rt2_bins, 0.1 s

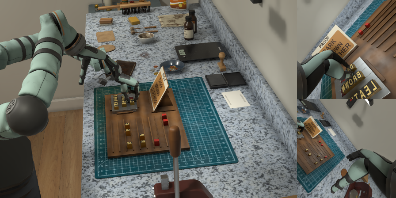R 419 -206 326, 0 0 -100, 100 0 0, 81, tips 13 -10 103, 18 89 104, 3 90 105. L 576 138 41, 2 0 -100, -99 14 -2, 4, tips 12 -28 105, 13 -52 105, 6 -38 53. Base. Camera 261 -1457 952, 20 85 -49, 96 -27 -6

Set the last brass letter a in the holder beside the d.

0 128 128 128 128 128 128 0 128 128 128 128 128 128 128 128 128 128 128 128 128 128 128 255 127 133 129 127 124 129 128 128 128 128 128 128
